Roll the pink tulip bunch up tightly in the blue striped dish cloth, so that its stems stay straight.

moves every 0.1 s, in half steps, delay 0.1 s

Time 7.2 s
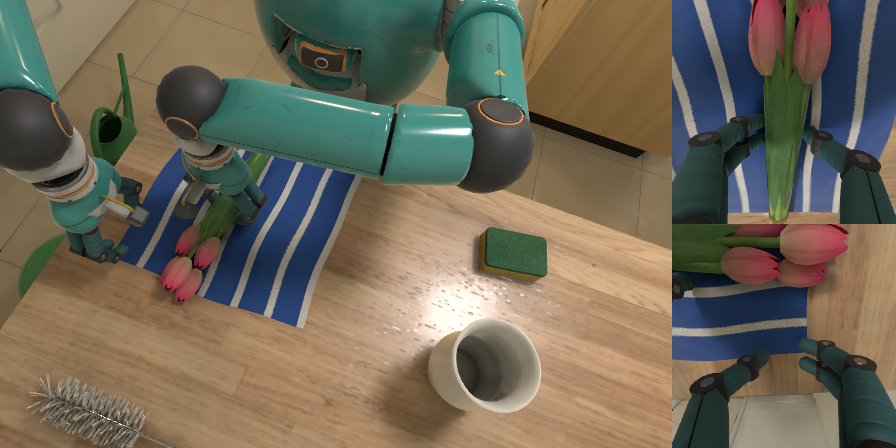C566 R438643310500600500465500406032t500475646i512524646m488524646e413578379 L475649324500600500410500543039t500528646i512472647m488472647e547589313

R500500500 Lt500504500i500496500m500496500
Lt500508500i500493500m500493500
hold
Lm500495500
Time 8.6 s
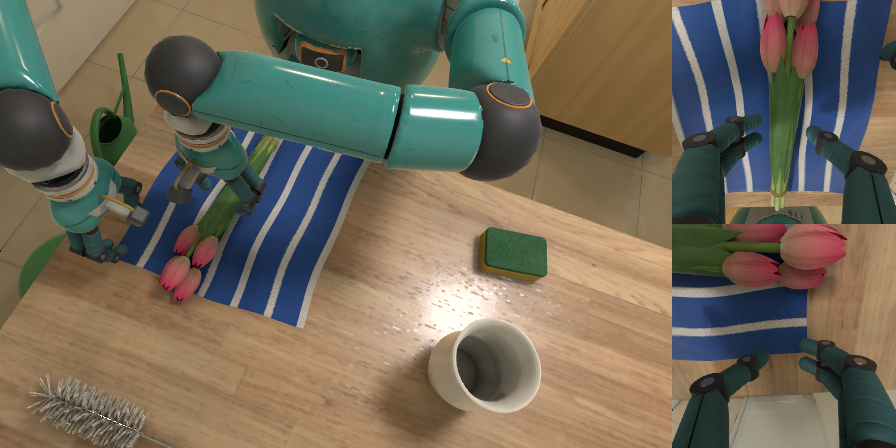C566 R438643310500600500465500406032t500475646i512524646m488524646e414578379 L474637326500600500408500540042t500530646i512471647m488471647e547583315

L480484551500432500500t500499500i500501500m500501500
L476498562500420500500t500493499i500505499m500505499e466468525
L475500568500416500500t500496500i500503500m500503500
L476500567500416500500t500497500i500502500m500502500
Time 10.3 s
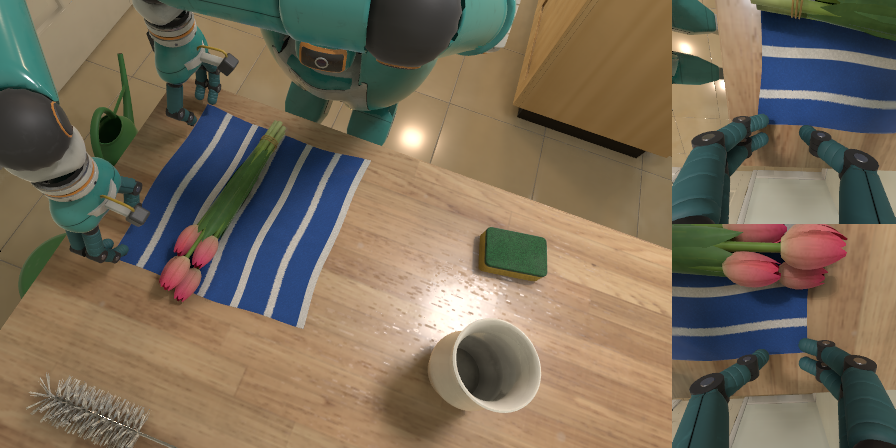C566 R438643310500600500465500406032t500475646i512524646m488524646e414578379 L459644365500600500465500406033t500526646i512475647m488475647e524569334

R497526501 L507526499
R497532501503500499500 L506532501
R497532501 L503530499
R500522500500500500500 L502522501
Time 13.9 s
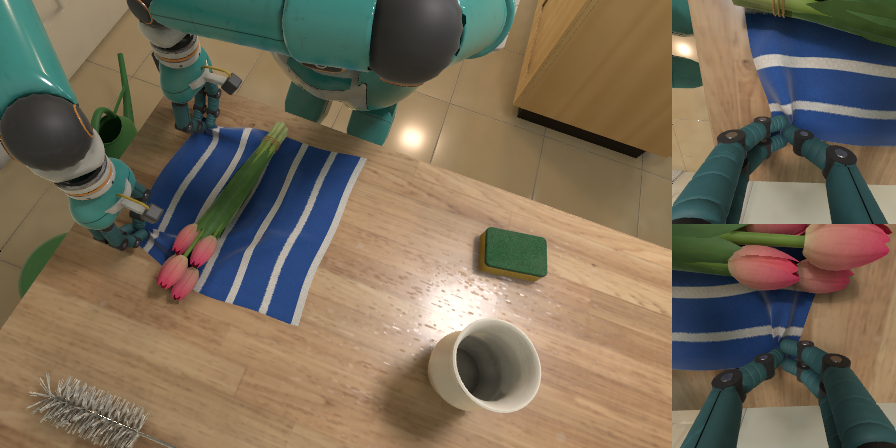C566 R441646312500600500465500407000t500492646i512504646m488503647e413578380 L461645359500600500465500406000t500507645i512496646m488497646e528569331

R537452486 L546450477m500514492
R544454481 L556458471
R551462477e546486477 L562470469
R555470477e551486477 L566482469
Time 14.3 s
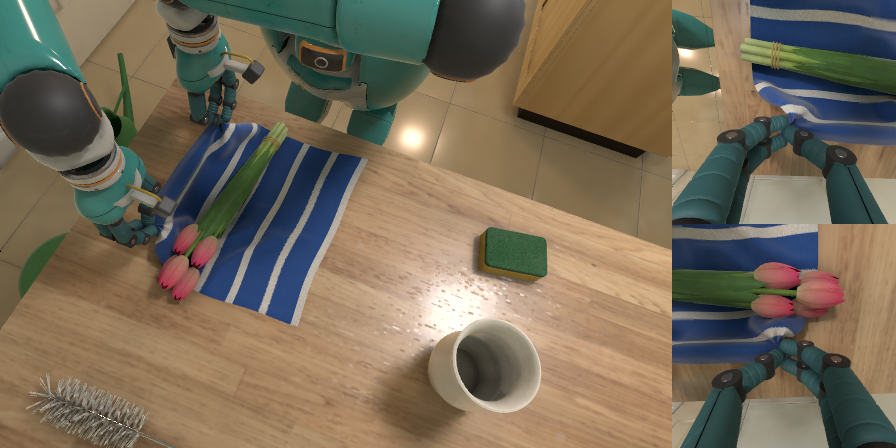C566 R450636309500600500465500406000t500493646i512504646m488503646e421575376 L472635354499600500465499406000t500507645i512496646m488497646e542565327

R556484475 L563500470501500498500
R554496475 L561512471t500480489
R549506476 L549520476
R542510481 L537524481
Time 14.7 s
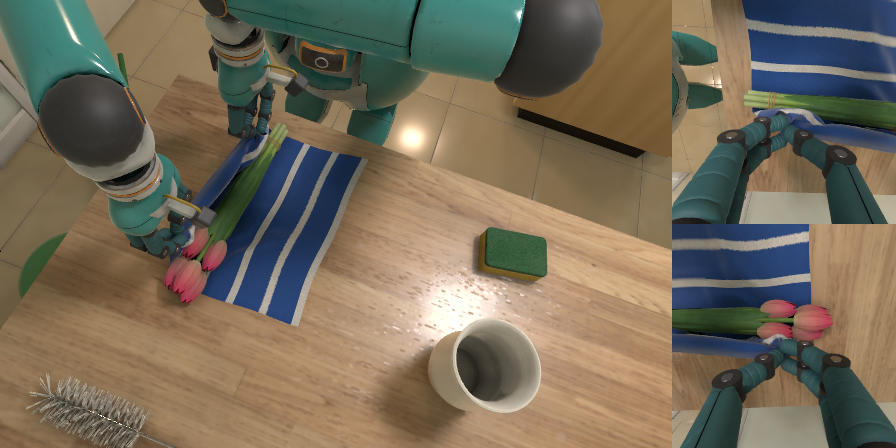C566 R462633304500600500465500406000t500493646i512504646m488503646e431575370 L486636348500600500465500406000t500507645i512496646m488497646e555566323

R533516486 L527530487
R524518490 L518530492
R513512493 L509520496
R505504498 L503506499
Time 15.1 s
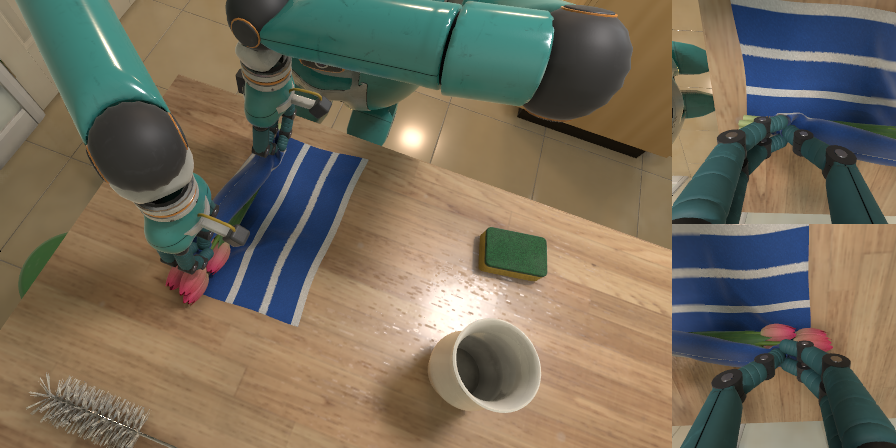C566 R468636301500600500465500406000t500493646i512503646m488503646e436578367 L491642346500600500465500406000t500507645i512496646m488497646e559569320

hold
hold
L500500500
hold
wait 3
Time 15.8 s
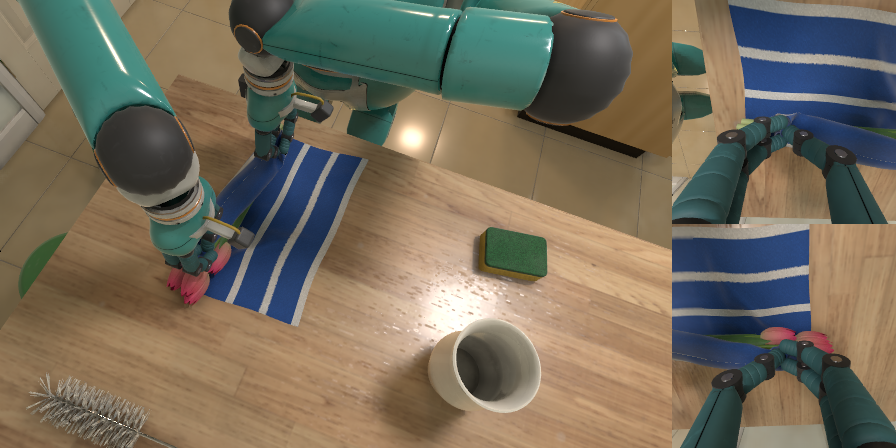C566 R469636301500600500465500406000t500493646i512503646m488503646e436577367 L492642346500600500465500406000t500507645i512496646m488497646e559569320

R510498494 L514498494e517494502
R523498492 L532498487
R531500489 L540500485
R531506489 L540508485
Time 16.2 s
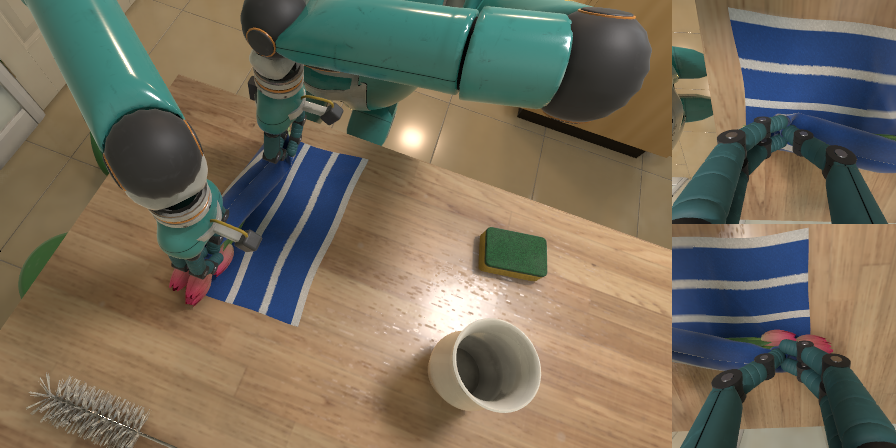C566 R473635299500600500465500406000t500493646i512503646m488503646e439578366 L497642344500600500465500406000t500507645i512496646m488497646e565569320

R525510491e526506489 L533512486
R520512492e522504493 L524514488
R511508497t500520490i500487494m500486493 L514508494
R503504499t500514494i500492497m500491496
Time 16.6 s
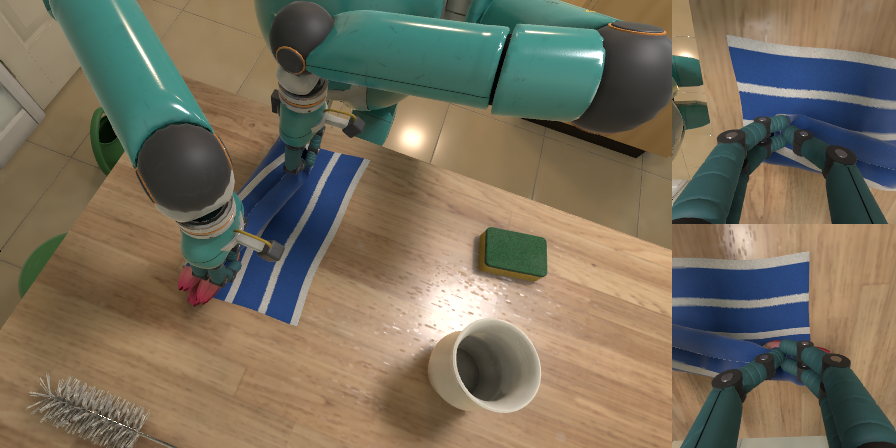C566 R477637298500600500465500406000t500493646i512503646m488503646e444579364 L503644341500600500465500406000t500507645i512496646m488497646e571571319

Rt500511495i500494497m500493497
hold
hold
hold
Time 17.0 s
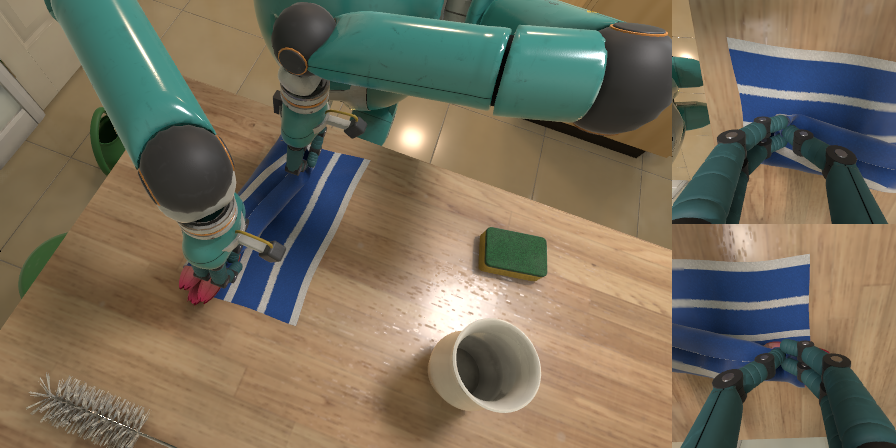C566 R477637298500600500465500406000t500493646i512504646m488504647e444579364 L503644342500600500465500406000t500507645i512496646m488497646e571571319

Rt500509495i500494497m500493496 Lt500482490i500513493m500513493
Rt500503497i500500499m500500498 Lt500492495i500505497m500504497
Rt500494499i500508500m500508499 Lt500504499i500493500m500492500
Rt500491500i500511500m500511500 Lt500510501i500489501m500488501
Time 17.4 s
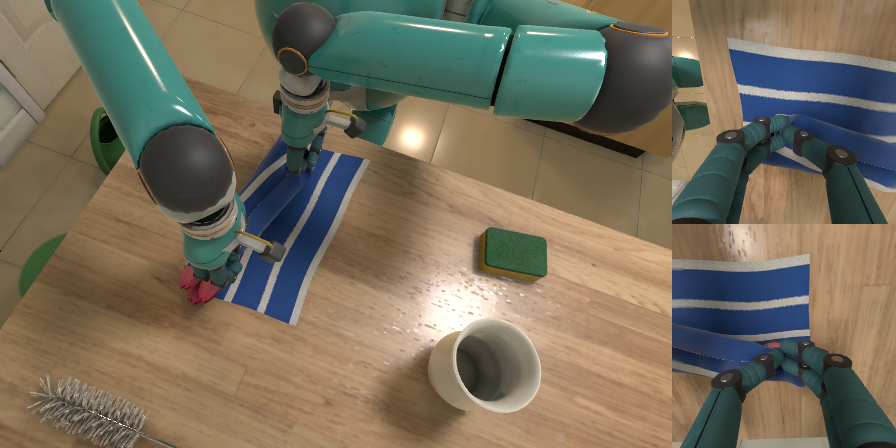C566 R477637298500600500465500406000t500492645i512506646m488506646e444579364 L503644342500600500465500406000t500507644i512495646m488496645e571571319

Rt500490501i500511501m500511501 Lt500511501i500488501m500487501
Rt500494501i500506501m500506501 Lt500508501i500492501
Rt500498500 Lt500502500i500497500m500497500
hold
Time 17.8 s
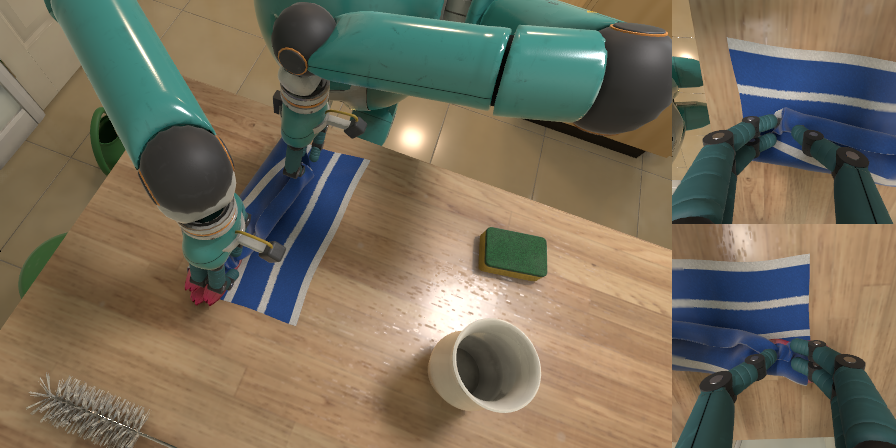C566 R477637298500600500465500406015t500483645i512515647m488515646e444579364 L503644342500600500465500406016t500517645i512484647m488484646e571571319

R500490500t500496500i500505500m500505500 L500492500t500504500i500496500m500496500
R500468500 L500470500
R505454507498496499500t500504500i500495500m500495500 L504450497
R510456524495488497500t500505500i500495500m500495500 L514440494
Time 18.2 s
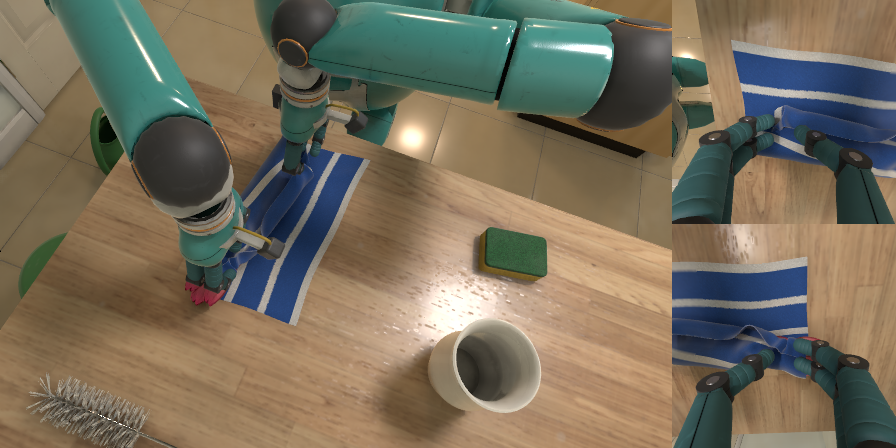C566 R477632298500600499466500406020t500481645i512518647m488518647e444577365 L503638341500600500465500406023t500521645i512481647m488480646e573569321

R514466537488476493500i500495500 L532442487t500507500i500493500m500493500
R518480548476456490500t500505500i500495500m500495500e425460548 L552452478t500515500i500485500m500485500e564494516
R522490557469442486500t500507497i500494498m500495498e411468557 L571460470t500522500i500478500m500478500e581504518
R523496567467436485500t500501500i500499500m500499500 L585460464t500517500e591526512
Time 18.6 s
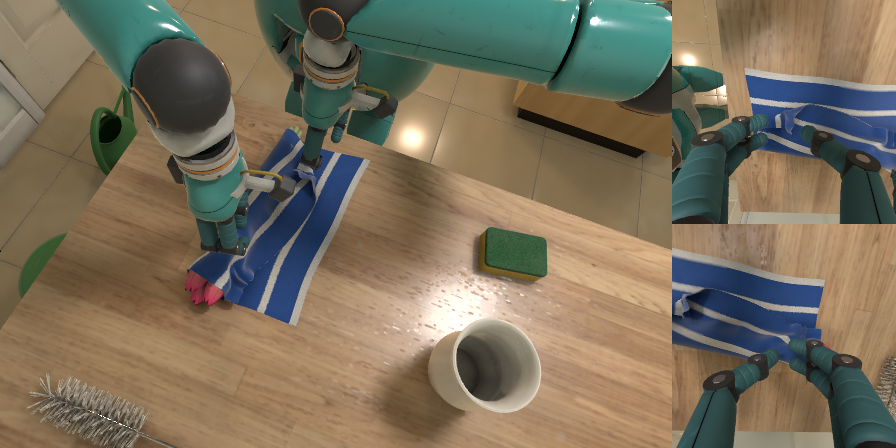C566 R481627308509598484494485401006t500488645i512511647m488511646e429569374 L513627337500600500465500407049t500534646i512468647m488468647e586568324

R524498569467434485500t500507497i500494498m500494498 L592460458
R524502565467434485500t500498502i500500501m500501501 L596460456
R525506568467434485500t500503499i500497499m500498499 L595460458
R528510576466434484500t500497502i500502501m500501501 L592462458
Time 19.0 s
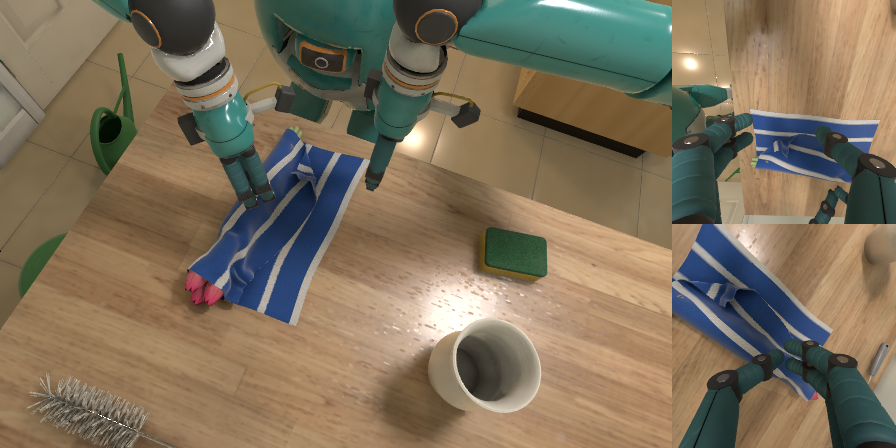C566 R487627322531590470538459417001t500491644i512509646m488509646e411572386 L534618328499600500464500407069t500544645i512458647m488457646e607575330

R530516584466434484500e433538546 L582466464
R530524584467436485500m500501501e443544540 L561474474
R529526574471442487500e453548529 L536484483
R520522556479454489500e467542519 L516494491
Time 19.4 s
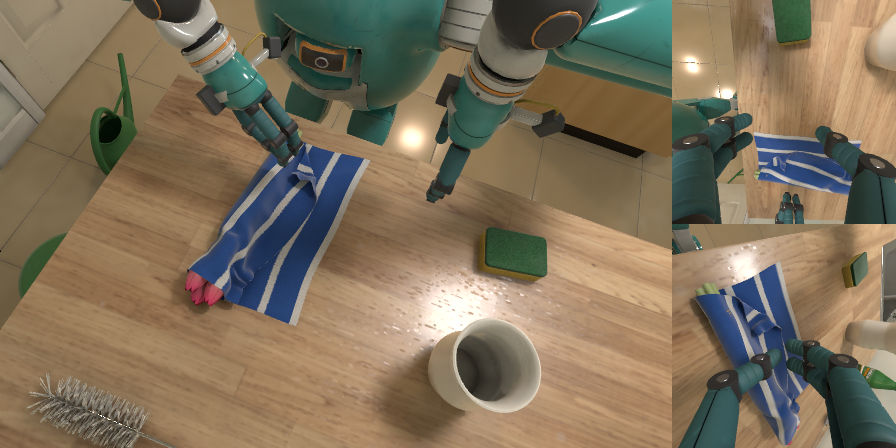C566 R494631340555577469564437456004t500489646i512510647m488510646e398582394 L548613322499600500464500407069t500544645i512458647m488457646e616579335

R513512534486468492500
R506506514 L500500500
R503502504498496499500
hold
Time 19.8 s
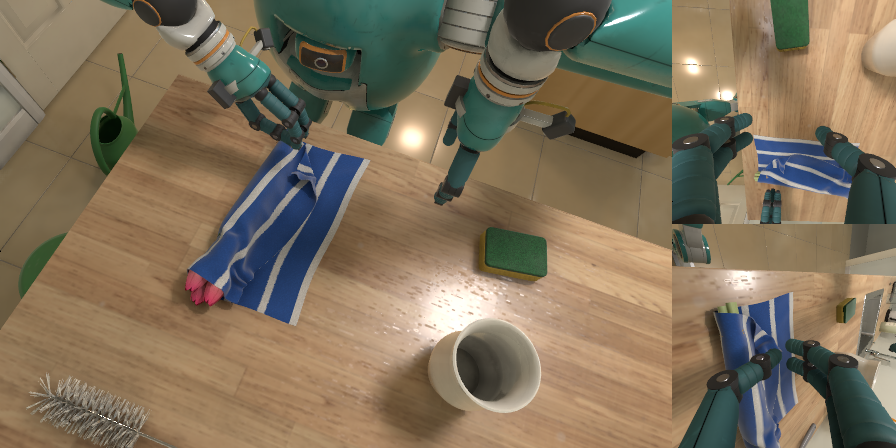C566 R496633344562573472567432470004t500489646i512510647m488510646e395585396 L548612322500600500464500407069t500544645i512458647m488457646e616580335

hold
R499508502
R496524503501496498500
R495538502501494498500
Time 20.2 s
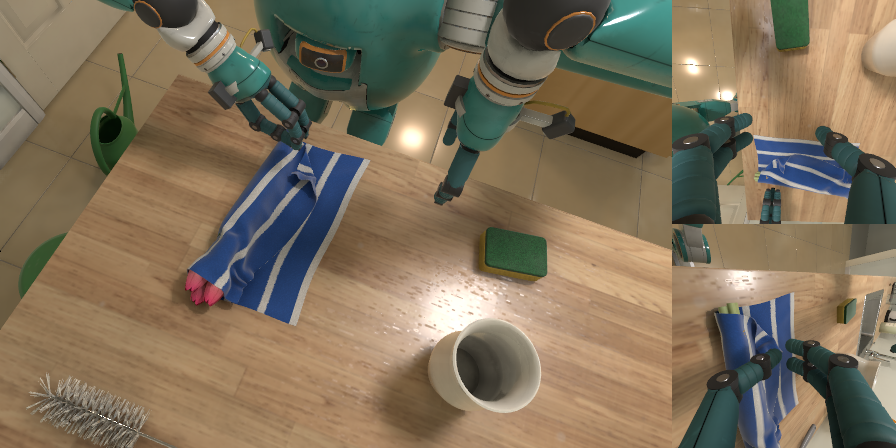C566 R496635345563573473567432471004t500489646i512510647m488510646e394587396 L548612322500600500464500407069t500544645i512458647m488457646e616579335

R495544502500494500500
R499540502500494500500
R510526498500494500500
R520514492499494497500
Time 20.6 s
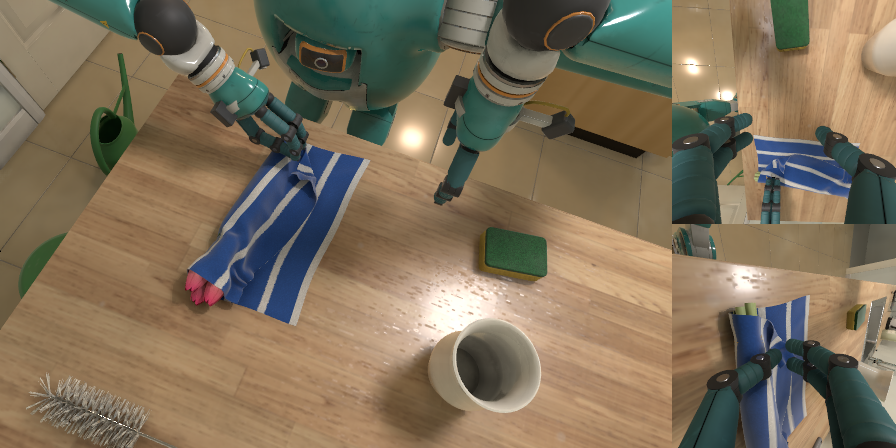C566 R496643345564573476568432474003t500490645i512510647m488510646e394592393 L548612322500600500464500407069t500544645i512458647m488457646e616580335

R530508491498492492500
R535506489495490488500
R538508488498490487500t500497501
R541508490498490490500t500495501
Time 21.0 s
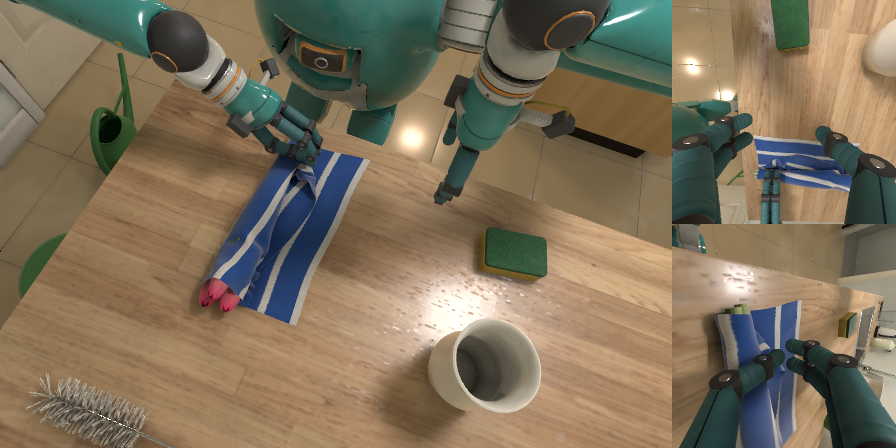C566 R504643343571568479565426480000t500493644i512510647m488510646e396596388 L548612322500600500464500407069t500544645i512458647m488457646e616579335

R543510491498490495500t500494502
R542510493499490497500t500493502
R544514494501492498500
R545514497501492498500t500492502
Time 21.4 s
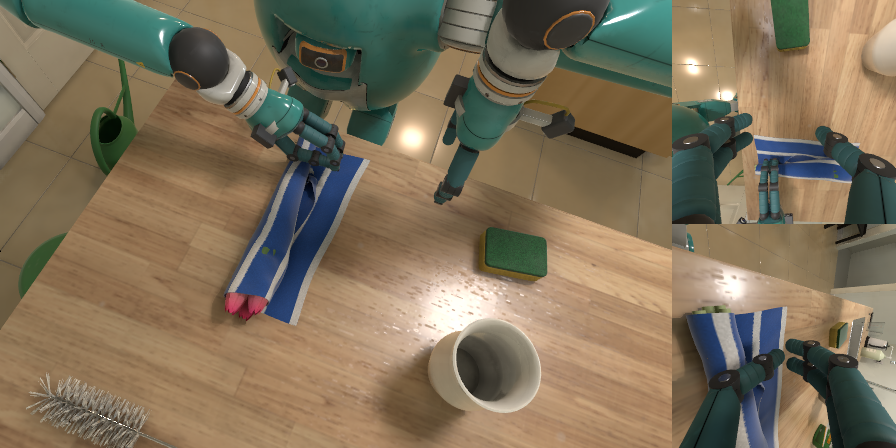C566 R513643341573566484565425485001t500492645i512510647m488510646e403598380 L548612322500600499464500407069t500544645i512458647m488457646e616579335

R539514498502492496500t500492502
R532506499502494496500t500493502
R526490498
R510476498
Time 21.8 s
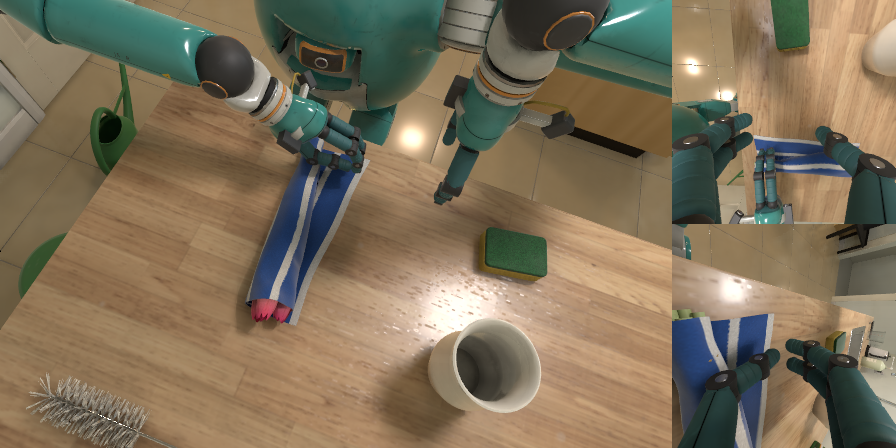C566 R520642340573568488566426488008t500485647i512510647m488510646e408598375 L548613322500600500464500407069t500544645i512458647m488457646e616580335

R480468503500500500500t500501500
R458472507501498507500t500504499
R455482508502496513500
R465488506502496513500t500503499
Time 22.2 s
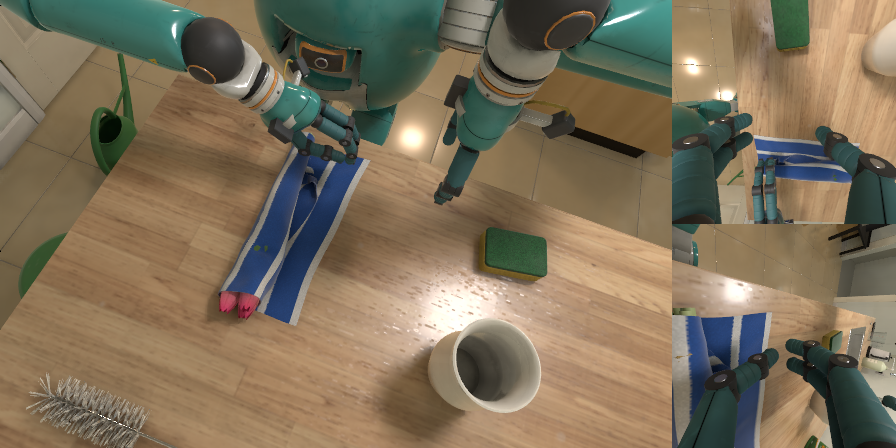C566 R513637341570571489570429488006t500487646i512510647m488510646e405596378 L548612322500600500464500407069t500544645i512458647m488457646e616580335

R482494504501498507500
R495498502
hold
hold
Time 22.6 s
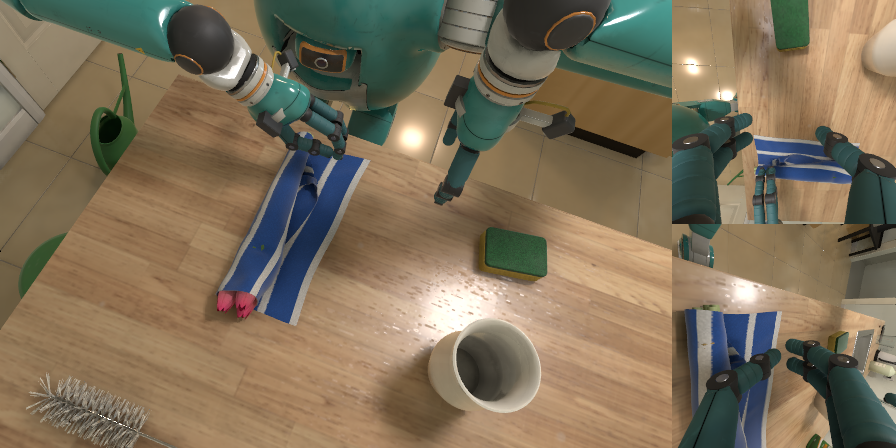C566 R511636342568573490572432488005t500488646i512510647m488510646e404595379 L548612322500600500464500407069t500544645i512458647m488457646e616580335

R497502501
R483504502500506500500
R467508503499512502500
R459512505499514502500
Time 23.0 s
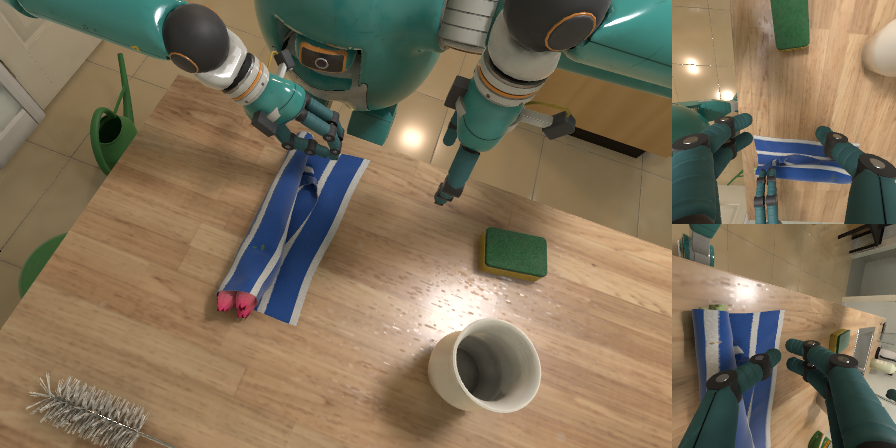C566 R507637342567573487572432485005t500488646i512510647m488510646e401595382 L548612322500600500464500407069t500544645i512458647m488457646e616580335

R460518506500514500500
R473528504
R491534500
R508528498498498499500
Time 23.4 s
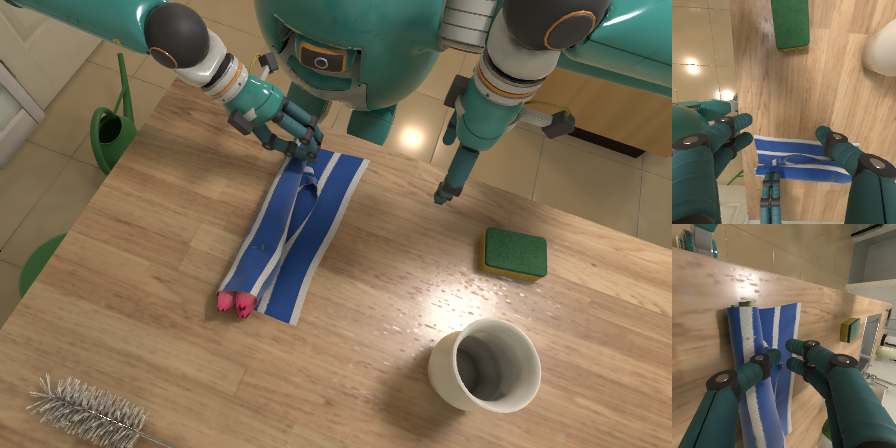C566 R501642343566573483571432481004t500489645i512510647m488510646e397597387 L548612322500600500464500407069t500544645i512458647m488457646e616580335

R520516497499496497500
R530510495499492493500
R538508493499490488500t500495502
R541508495498490487500t500494502
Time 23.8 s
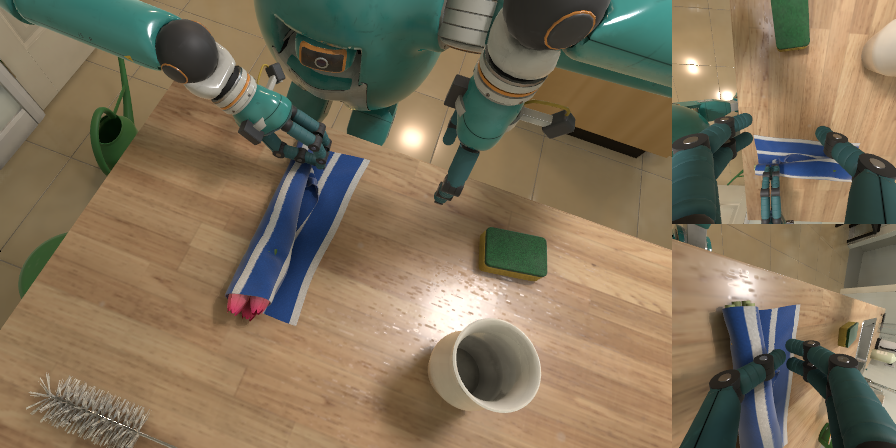C566 R507643342570570485568428486000t500494644i512510647m488510646e399601383 L548612322500600500464500407069t500544645i512458647m488457646e616579335

R541508495498490490500t500493503
R543510496499490493500t500492503
R547514498500490496500t500491503
R548516499501490498500t500490503
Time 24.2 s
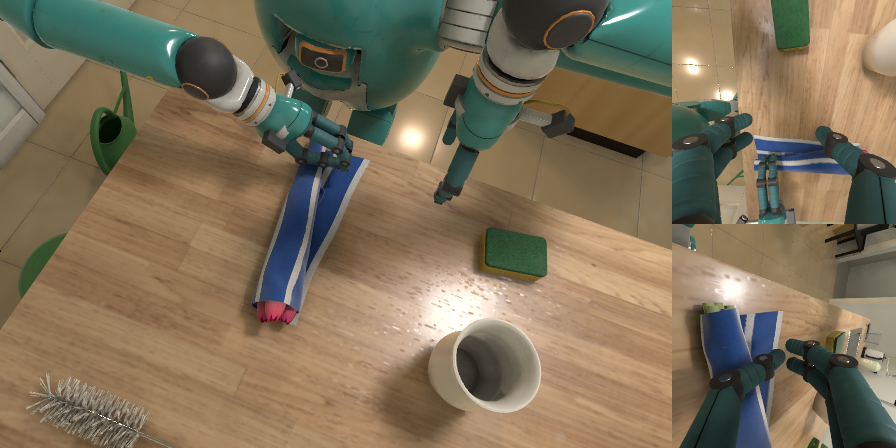C566 R516643341574566489565425491000t500493644i512510647m488510646e405605376 L548612322500600499464500407069t500544645i512458647m488457646e616579335

R546516499501490498500t500490503
R539514503501492498500t500490503
R535508503501494498500
R529492502502496496500
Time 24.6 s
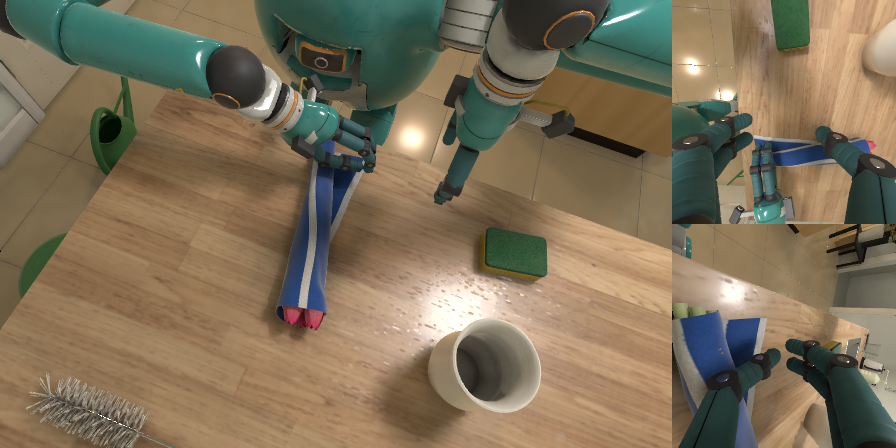C566 R525643340574567494567426495007t500486647i512510647m488510646e412605370 L548612322500600500464500407069t500544645i512458647m488457646e616580335

R515478501
R486470501500500500500t500499500
R461472502501498507500t500505498
R455478503501496512500t500506498
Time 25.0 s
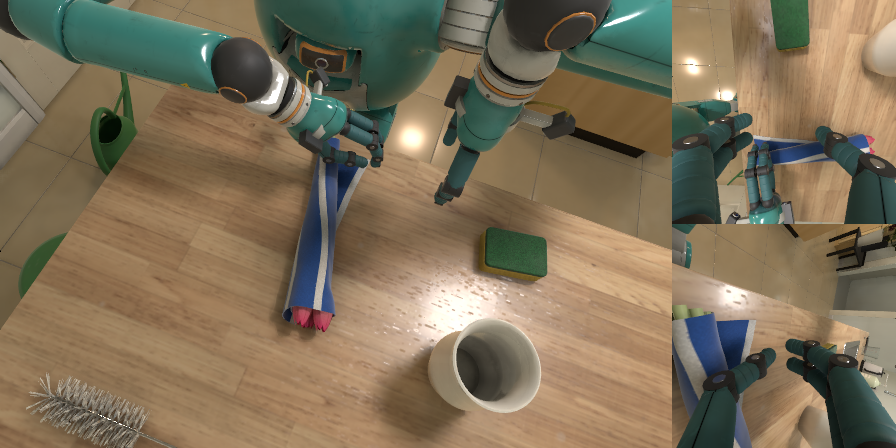C566 R522638341572569496569428496009t500483647i512510647m488510646e412603371 L548612322500600500464500407069t500544645i512458647m488457646e616580335

R461486502500496513500
R478494502t500503499
R493498501501500503500
hold
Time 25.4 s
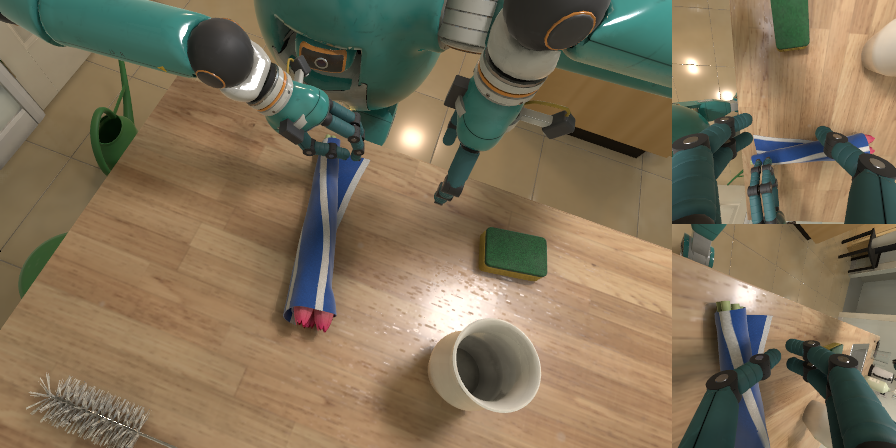C566 R517636342568573497573432497004t500489645i512510647m488510646e410600373 L548612322500600500464500407069t500544645i512458647m488457646e616580335

hold
hold
hold
hold
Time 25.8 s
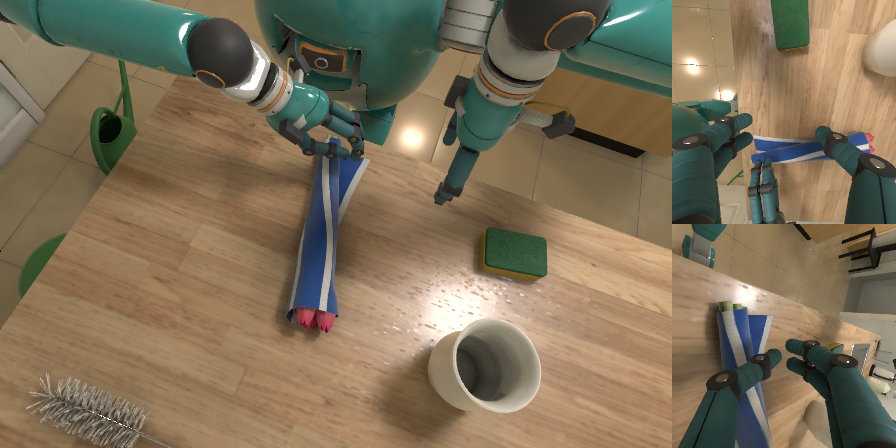C566 R517636341568573497573432497004t500489645i512510647m488510646e410600373 L548612322500600500464500407069t500544645i512458647m488457646e616580335

hold
hold
hold
hold
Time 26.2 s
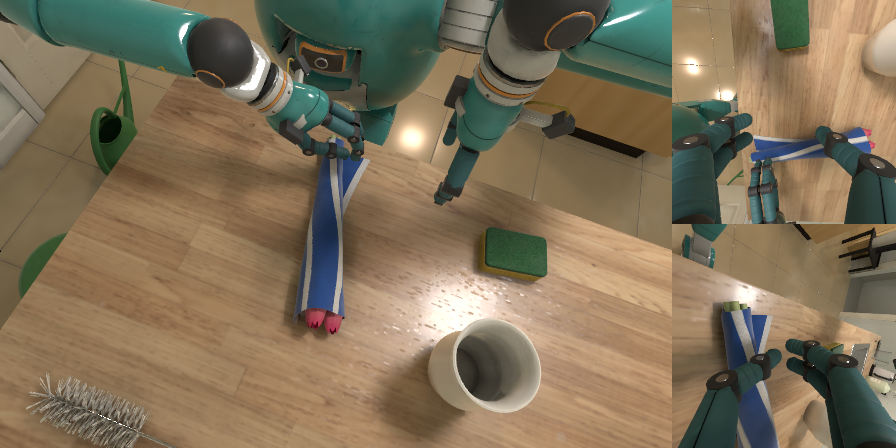C566 R517636341568573497573432497004t500489645i512510647m488510646e410600373 L548612322500600500464500407069t500544645i512458647m488457646e616580335

hold
R500508500500502500500
R503528499500508496500
R505538498499510493500
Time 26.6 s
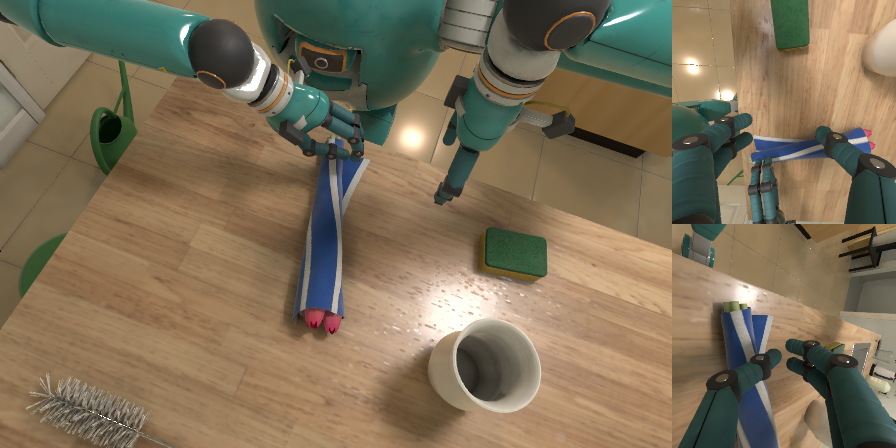C566 R517639341569572495572431495004t500489645i512510647m488510646e409601373 L548612322500600500464500407069t500544645i512458647m488457646e616579335

R514528499499504493500
R523512499500496491500
R532506499499492488500
R537506499498492490500
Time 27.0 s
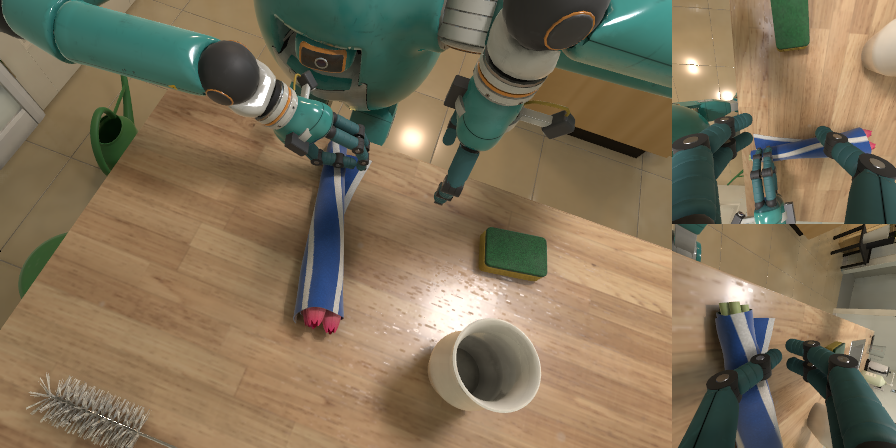C566 R522642341574567496567426496003t500489645i512510647m488510646e410607371 L548612322500600500464500407069t500544645i512458647m488457646e616579335

R543508500498490495500
R546510502501490498500t500498501
R546512504501490498500
R543512505500490500500t500496502
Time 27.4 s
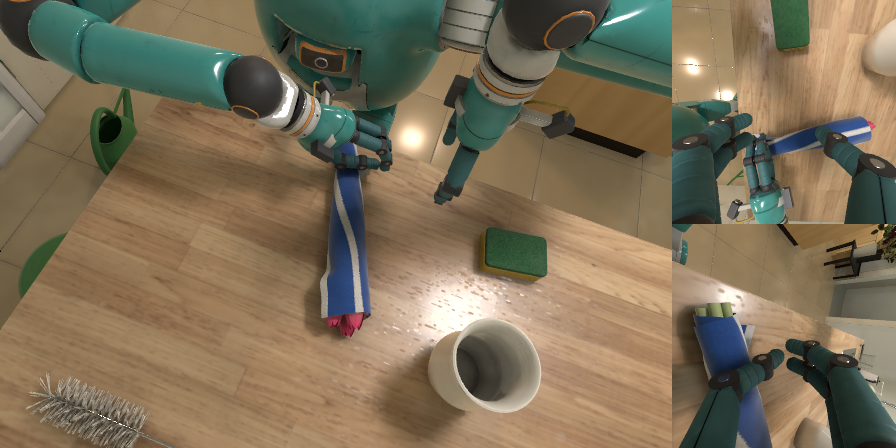C566 R532643341575566501566425501001t500492644i512510647m488510646e418610366 L548612322500600500464500407069t500544645i512458647m488457646e616579335

R537512506500492500500t500495502
R528512506501494498500t500494501
R514512503t500495501
Rt500493501
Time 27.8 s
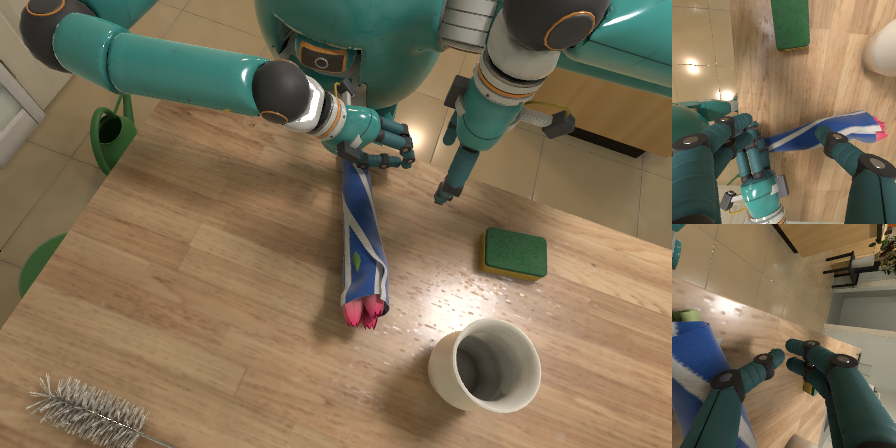C566 R538644342574567504567426504005t500488646i512510647m488510646e424610363 L549612322500600500464500407069t500544645i512458647m488457646e616580335

Rt500499500
Rt500502499
R502494501
R502478501
